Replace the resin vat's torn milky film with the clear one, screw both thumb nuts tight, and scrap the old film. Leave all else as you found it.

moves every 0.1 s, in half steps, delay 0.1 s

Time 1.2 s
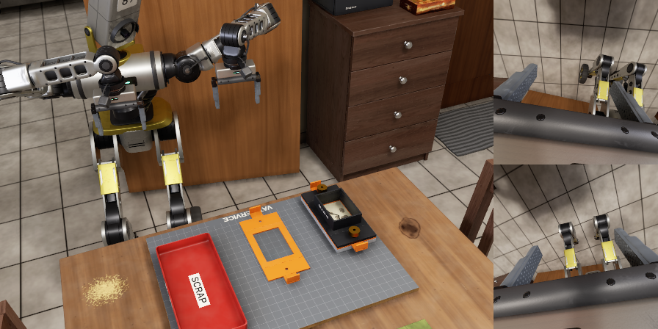C537 R401698559500600500402500482110e330654555 L482696587500600500402500482110e505657654

hold
B500500503
B500500511
B500500523
B500500535
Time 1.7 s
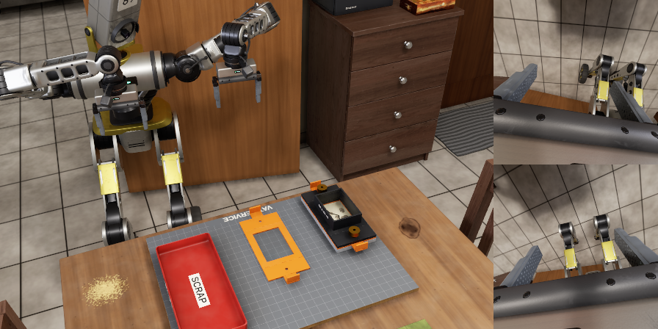C537 R403698560500600500402500480110e331654554 L483696589500600500402500480110e505657656

R502500500 L502500502 B500500545
B500500554
B500500562
B500500569
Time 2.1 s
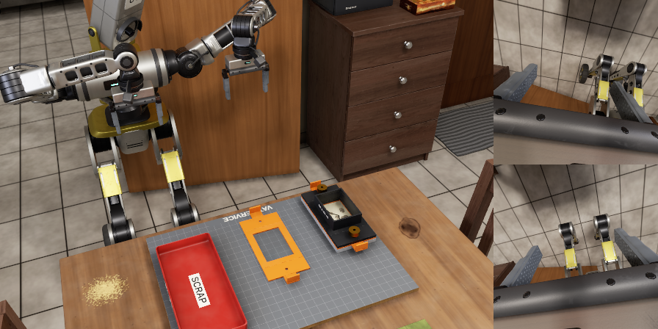C537 R414698563500600500406500466110e343654548 L490696604500600500406500466110e502657671

B500500574
L500500502 B500500578
B500500579
R500500502 B500500579
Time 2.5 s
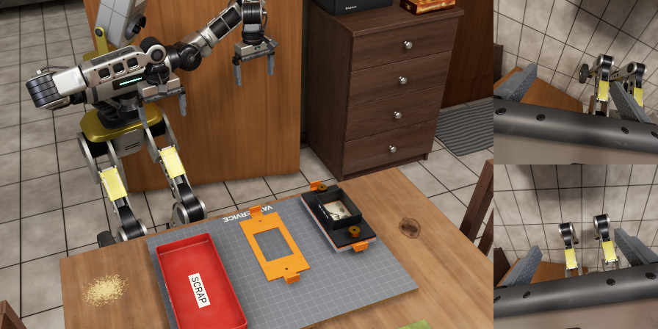C537 R431698573500600500416500446110e364654542 L496696630500600500416500446110e493657697

B500500578
B500500574
B500500569
B500500562
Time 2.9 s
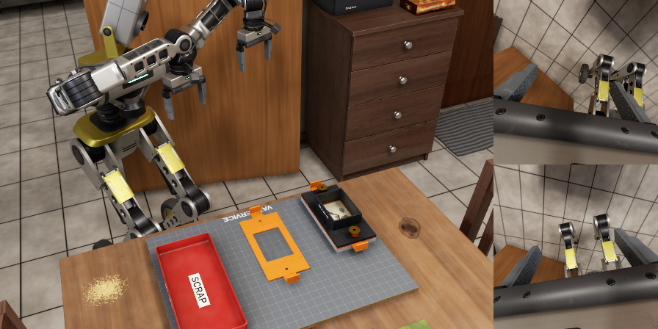C537 R446698586500600500430500428110e388654540 L496697656500600500430500428110e478657721

B500500554
L500500498 B500500545
R500500498 B500500535
B500500524
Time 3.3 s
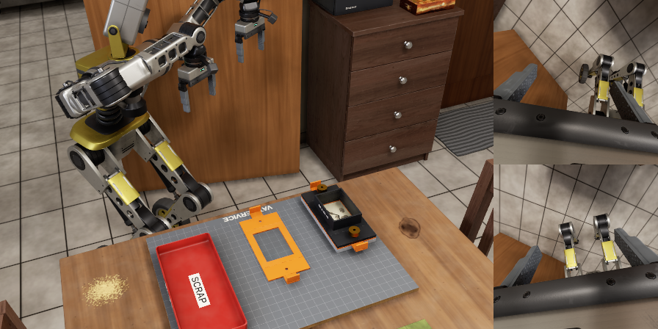C537 R454698596500600500442500418110e405654543 L492697673500600500442500418110e464657736

B500500512
R498500498 L500500498 B503500507
B510500513
B520500527
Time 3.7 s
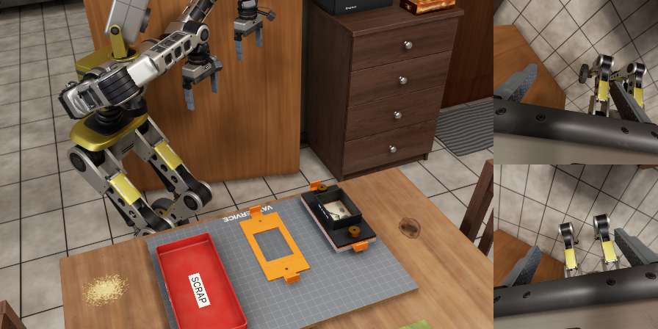C537 R456698598500600500445500416110e410654544 L492696677500600500445500416110e459657739

R504500502 B530501542
L502500502 B538502554
B544503564
B549503570
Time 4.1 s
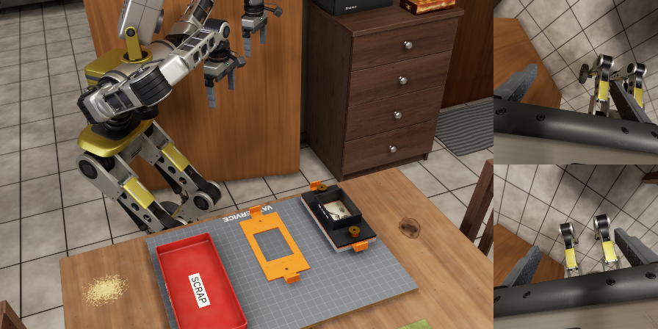C537 R473698602500600500457500410110e431654542 L498696684500600500457500410110e458657741

B552503574
B552504575
B551504573
B547503568
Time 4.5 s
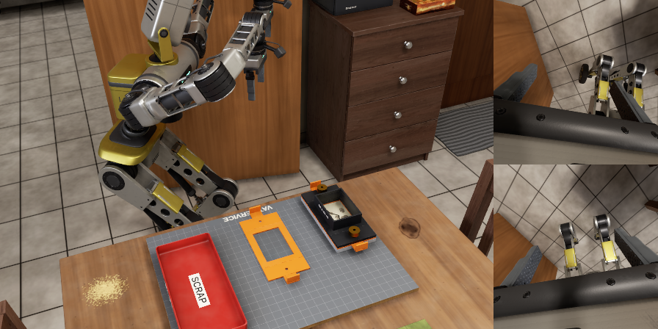C537 R500698613500600500478500402110e471654544 L506696699500600500478500402110e454657745

B542502561
L498500500 B535502551
B527502538
B517501525
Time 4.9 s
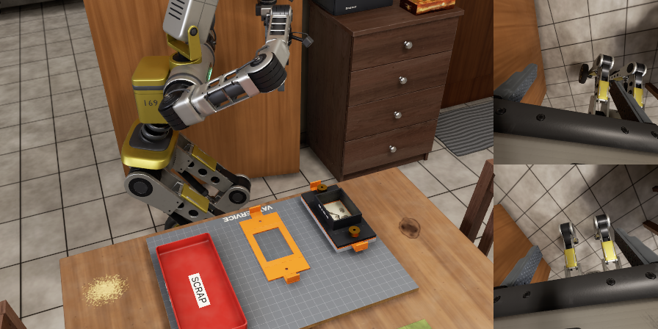C537 R518698625500600500495500400110e504654554 L510697711500600500495500400110e450657748

R498500498 L500500498 B507500511
B502500498
L500498498 B503500488
B507499480
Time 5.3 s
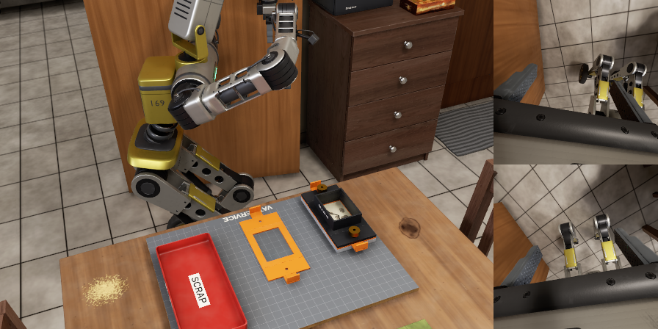C537 R521698627500600500497500400110e512654557 L511696712500600500497500400110e450657749

B511499472
R500500498 B514500465
B517500457
B519499450
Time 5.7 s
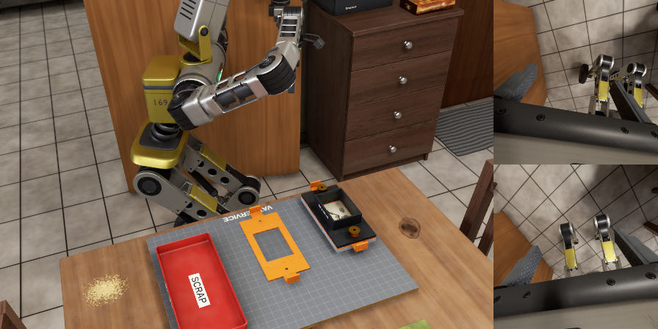C537 R526698619500600500488500401110e510654550 L523696705500600500488500401110e463657747

L502500498 B522499443
R500500498 B524499437
B526498432
L500500498 B527498427
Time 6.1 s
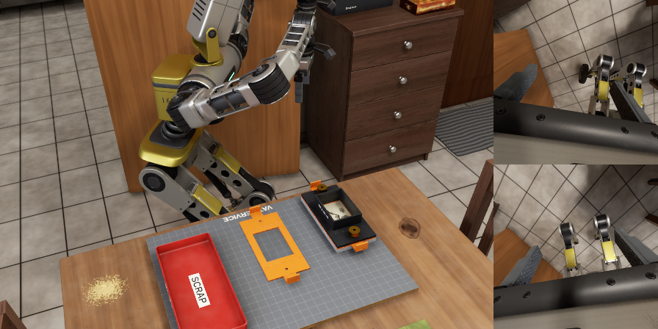C537 R533698602500600500471500404110e505654538 L546697687500600500471500404110e492656739

B529498423
B530498420
B531497418
B531497417
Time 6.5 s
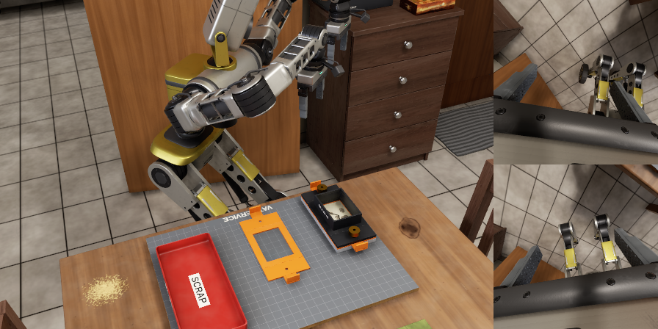C537 R537698578500600500450500414110e496654523 L569697658500600500450500414110e529656722

B531498416
B531498417
B531498418
B530498420
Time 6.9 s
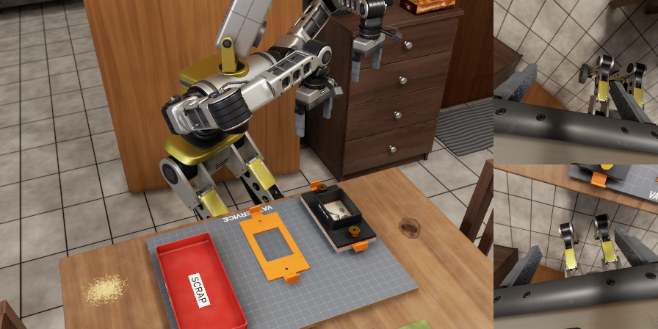C537 R536698553500600500430500429110e482654509 L586697622500600500430500429110e563656694

B529498423
B528498427
B526498431
B524498436
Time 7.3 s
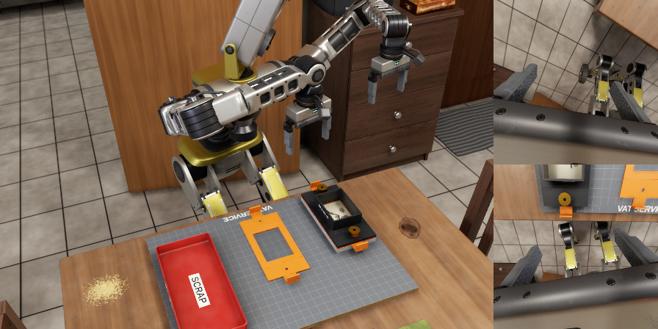C537 R529698530500600500415500447110e466654500 L594697586500600500416500446110e588656661

B522499442
B519499449
B516499456
B514500464
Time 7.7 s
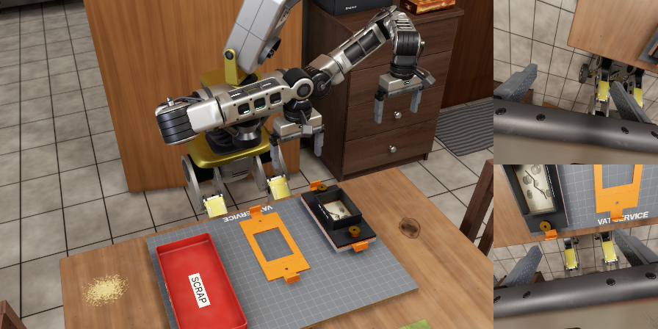C537 R520698515500600500408500461110e453654496 L594697560500600500408500461110e601656633

L500500502 B511500471
R502500500 B508500479
B504500488
L502500502
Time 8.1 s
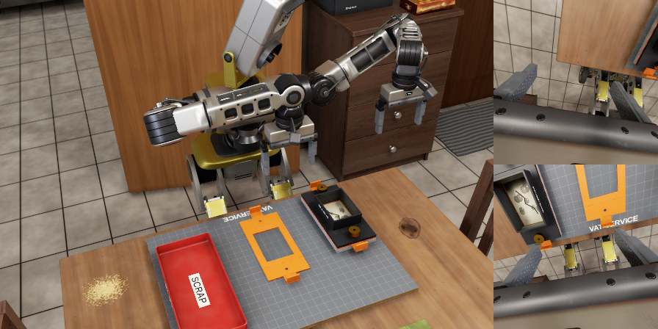C537 R516698509500600500405500469110e446654494 L592696547500600500405500469110e606657617

R502500502 L502500502
hold
hold
hold
hold
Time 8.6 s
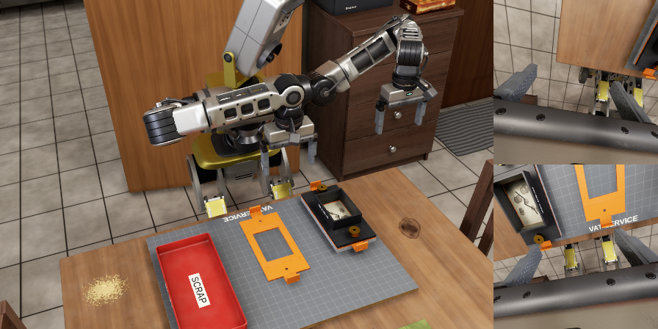C537 R516698509500600500405500469110e446654495 L593696547500600500405500469110e606657616

L502500500498500502500
L504500500497502506500
L506502501495502508500
L508504501493502509500e507526511
L508504499491506513500e509532513
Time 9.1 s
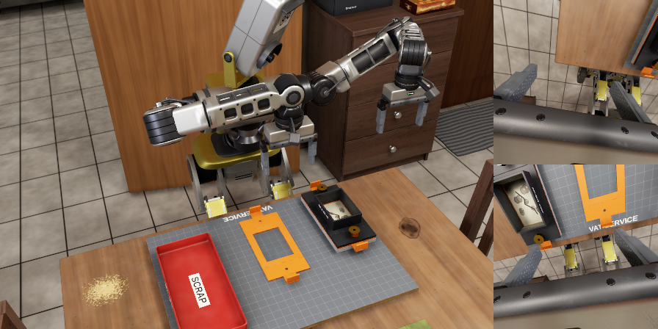C537 R516698509500600500405500469110e446654495 L593697547497600498405496470110e607660617

L508506497490508517500e513542509
L507508495488510519500e516550505
L505510490486512519500e516554501
L501510486486516521500e516558495
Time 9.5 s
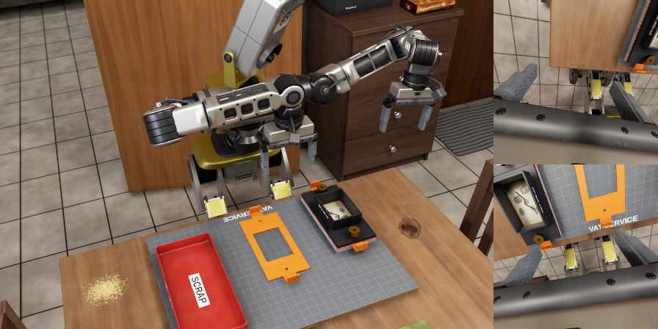C537 R516698509500600500405500469110e446654495 L595698547485598491405483476110e610669619

L498510482484520523500
L492512475482524522500e518566476
L485510466482528522500e517564463
L478508460482534520500e519562449
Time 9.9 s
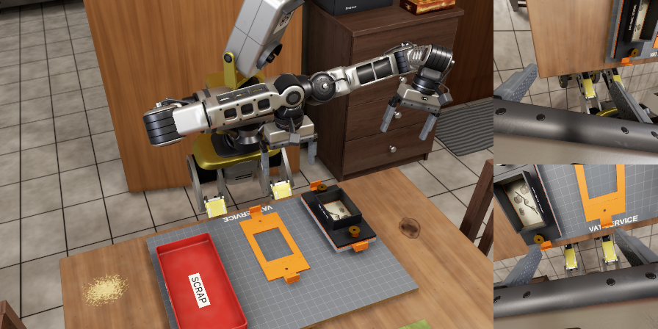C537 R516698509500600500405500469110e446654495 L595700543467593482407465493110e614682617

L470504453480538518500e516556437
L463498446478542516500e511546427
L457496442479546512500e508534418
L449494439479550506500e502522408
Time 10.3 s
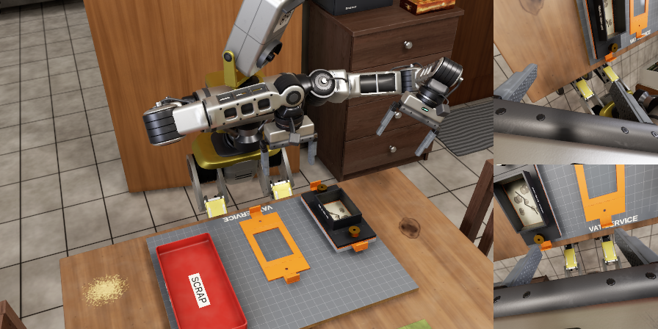C537 R516698509500600500405500469110e446654494 L589701533449584481415454524110e617694603

L444494433476556500500e497508401
L439496424474560494500e490496395
L437502420473566487500e482484392
L437508418472570481500e474472393
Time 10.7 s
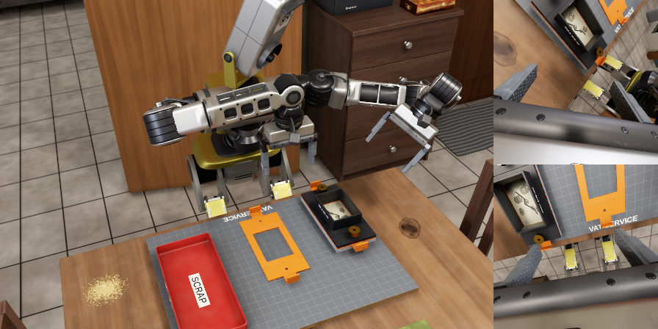C537 R516698509500600500405500469110e446654495 L577700518442581491434460563110e616696582

L441514420470570477500e467466401
L446516427472566473500e464462412
Re500496500 L454516435476562472500e461456426
L463514442479558470500e460452436
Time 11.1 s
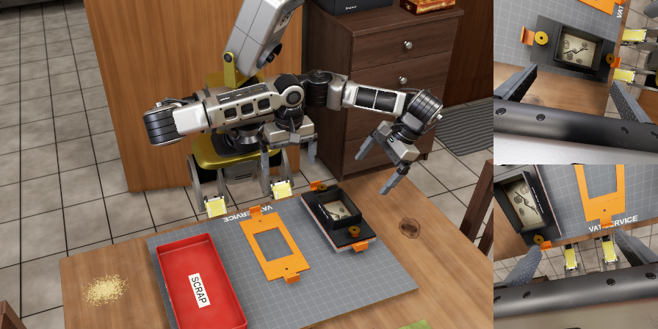C537 R516698509500600500405500469110e446654495 L564702501454589501471484595110e609689560

L471510449481552470500e461454448
L476506456485548470500e458456452
L482504460487544471500e459458460
L487500465490538473500e463460468
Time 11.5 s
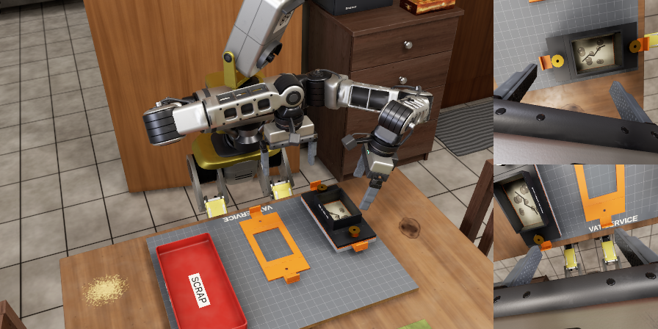C537 R516698509500600500405500469110e446654495 L557705490476597503510499600110e600679548

L490498473492532477500e468466475
L494498479494526479500e474472482
L497498484495518484500e479476488
L497498488497512490500
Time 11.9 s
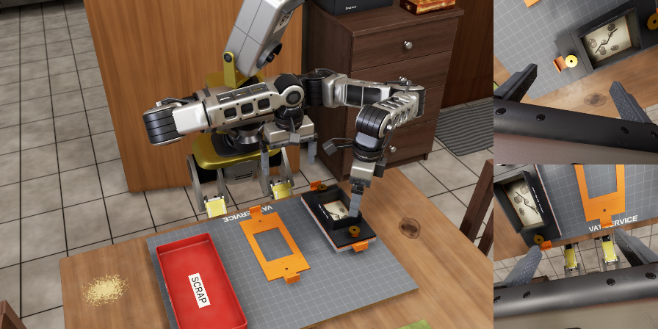C537 R516698509500600500405500469110e446654495 L555704484495600501534501594110e593672542

L499498494498506496500
hold
hold
R510506505500508500493 L500504500500506500494
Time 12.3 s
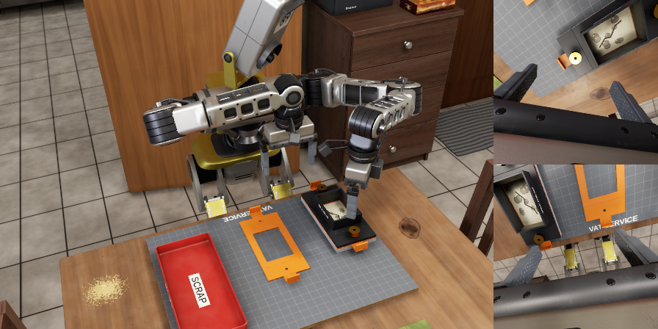C537 R516698509500600500405500469110e446654495 L555704482500600500540500592110e591670541

R519514512500516500482 L500510500500512500483e502496502
R528522519500526500500 L500514500500516500500e504498504
R532526523500532500488 L500516500500518500470
R536528523500534500500 L500520500500522500500
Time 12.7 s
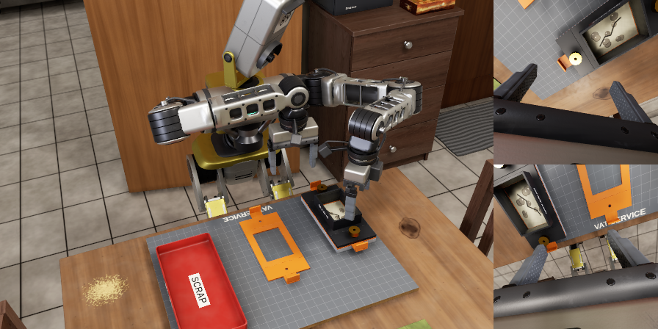C537 R519701511500600500402500480092e449653495 L555706482500600500547500589110e592670541

R538530524500534500488 L500522500500524500460
R538530526500534500500 L500522500500526500487
R538528526500534500488 L500522500500526500487
R538528524500536498500 L500520500500524500500
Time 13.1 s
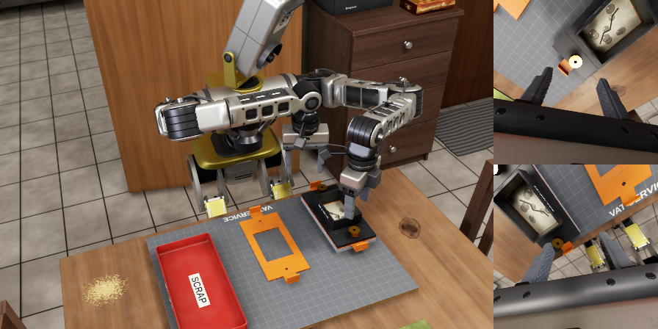C537 R527707516500600500400500505068e458653498 L555710482500600500561500579067e592672541

R538528526500536498489 L500520500500524500490
R536528523500534500500 L500520500500522500500
R534526521500530500495 L500516500498520500495
R526522518500524500500 L500512500498514500500
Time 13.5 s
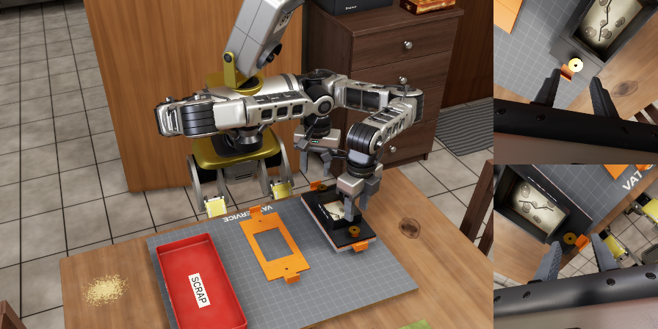C537 R535713522500600500405500531045e466654501 L555715482500600500574500567045e593675541

R519516514500524500500 L500508500500516500500
R511506507500552498500 L500506500500544500500e500498500
R504500500500584498500e501474516 L500502500500574500500
R498500500500600500500 L500498500500590500500
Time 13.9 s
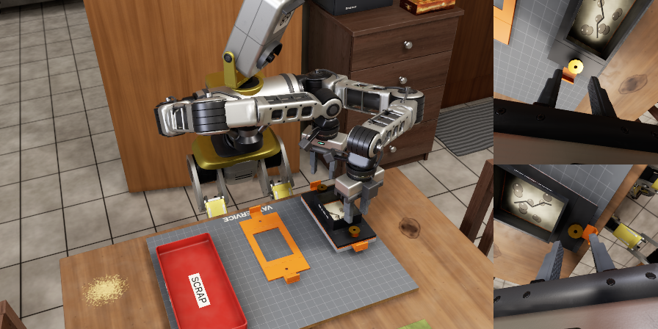C537 R540717525500600500416500555040e471654503 L555717482500600500586500551040e594676541

R498500500500604500500 L500500500500592500500
R500500500500604500500 L500502500500592500500
R500500500500604500500e502468526 L500500500500586500500
R500500500500604500500 L500500500500556500500
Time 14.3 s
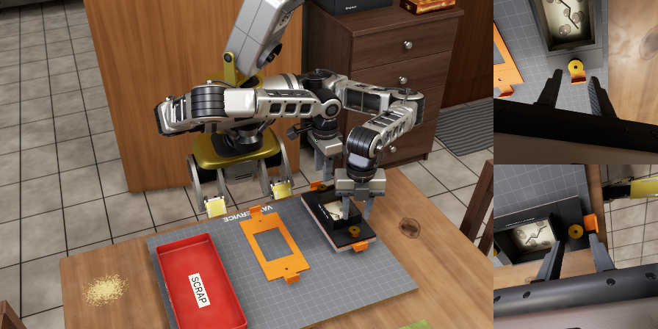C537 R540717525500600500476500597040e471648507 L555717482500600500599500487040e594677541

R500500500500604500500
R500500500500604500500
R500498500500604500500
R500498500500604500500
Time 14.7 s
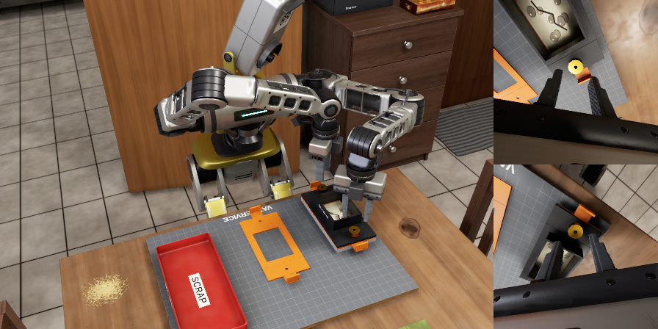C537 R540717524500600500551500586040e471641513 L555717482500600500593500463040e594678541

R500500500500604500500e506472541
R500500500500604500500
R500500500500604500500
R500500500500604500500e506486527 L498498500
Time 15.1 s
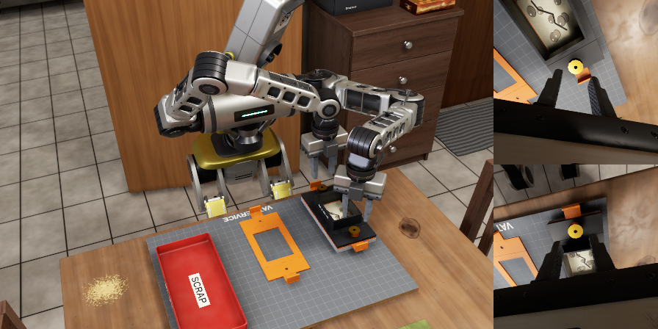C537 R540717524500600500597500526040e472636521 L555717482500600500593500463040e594678541

R500500500500596500500e502498504
R500500500500560500500 L500500500
R500500500500522500500
hold
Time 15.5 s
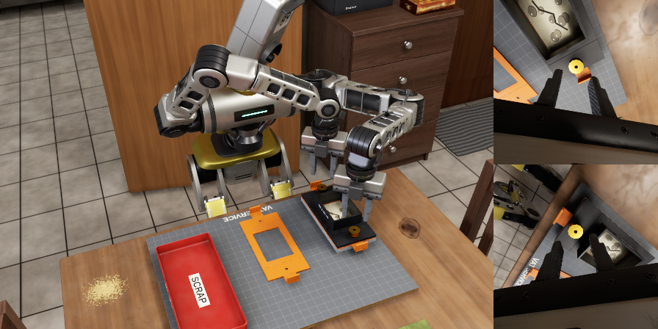C537 R540717524500600500593500463040e473634524 L555717482500600500593500463040e594678541

hold
R500506500500508500500 L500510500
R500514500500518500497e504504498 L500522500500500500497
R500520500500526500500e507508493 L500532500500498500500
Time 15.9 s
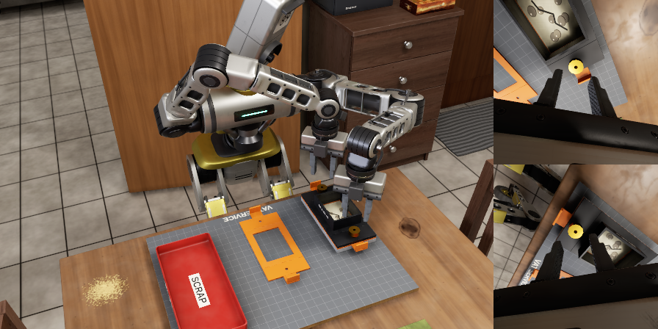C537 R540717525500600500591500460040e473634525 L555717482500600500593500463040e594678541

R500524500500532500500e507510489 L500534500
R500526500500536500500e509510495 L500532500500498500500
R500526500500534500500e508510497 L500528500
R498524500500528500500 L500526500
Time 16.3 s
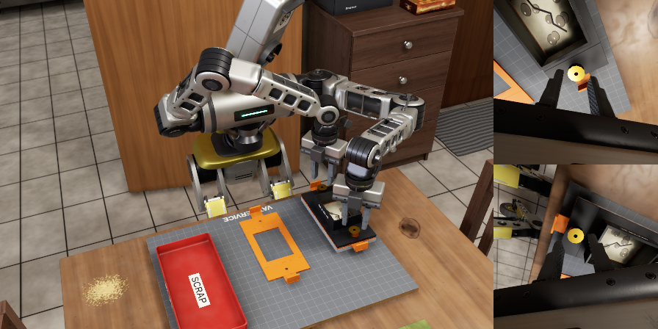C537 R540722524500600500580500440037e474636523 L555724482500600500593500464037e595681541

R500526500500520500500 L500526500
R500532500e511516489 L502524500
R500536500e508522477 L502518500
R500524500e504516482 L500512500
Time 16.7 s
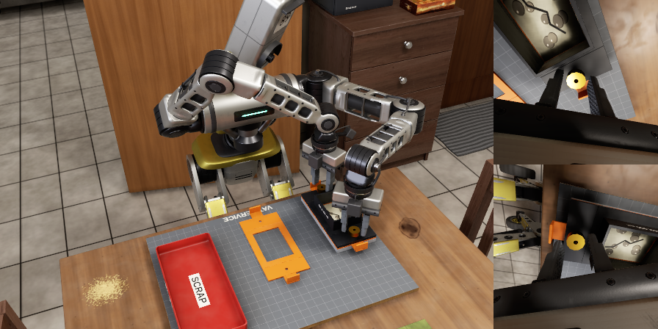C537 R540728525500600500570500429037e477638522 L555730482500600500593500464037e595684541

hold
hold
R500498500500500500463 L500498500500500500463
hold
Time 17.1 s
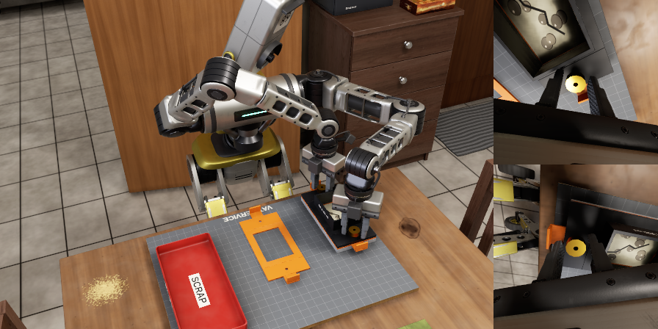C537 R540731525500600500570500429037e477640520 L555731482500600500593500464037e595685541

R500500500
hold
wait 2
R500500500500456500500 L500500500500454500500e498490498
R500500500500410500500 L500498500500408500500
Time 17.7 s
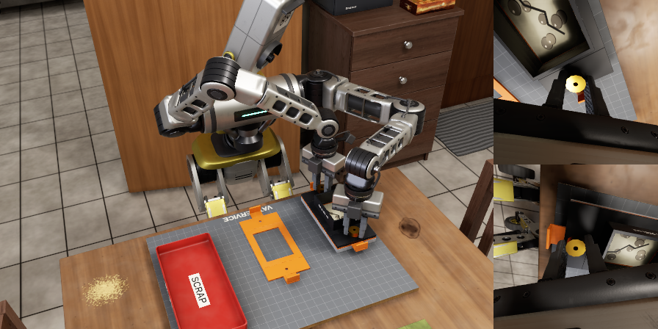C537 R540731525500600500570500429027e477640520 L555731482500600500593500464026e595685541

R500500500500390500500 L500498500500390500500
R500500500500390500500 L500498500500390500500
R500500500500390500500 L500498500500390500500e498492500
R500500500500390500500 L500498500500390500500
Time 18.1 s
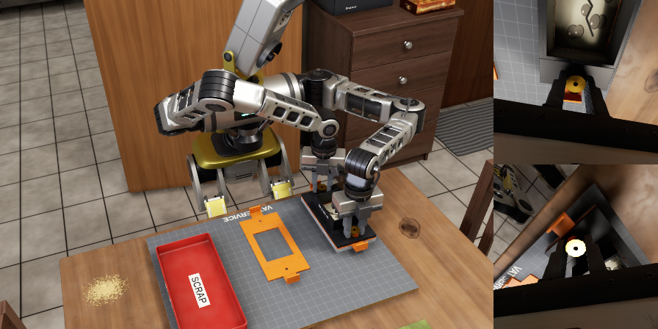C537 R539731525500600500600500493027e475645513 L555731482500600500593500536026e595684541

R500500500500390500500 L500500500500390500500
R500500500500390500500 L500500500500388500500
R500500500500388500500 L500500500500388500500e500494500
R500500500500388502500 L500500500500390500500
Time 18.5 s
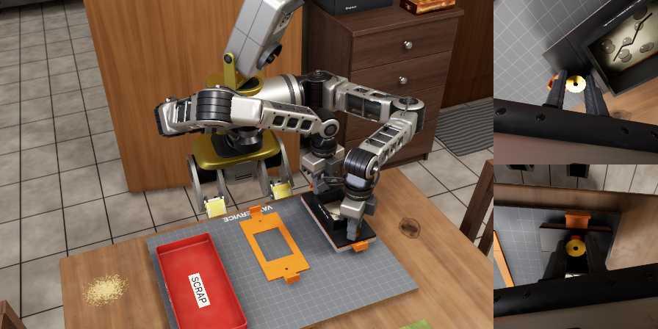C537 R539731525500600500573500568027e474652506 L555731482500600500538500593026e595683541

R500500500500390502500 L500500500500390500500
R500500500500390500500 L500500500500388500500e500492502
R500500500500390500500e499524488 L500500500500388500500
R500500500500390500500 L500500500500390500500
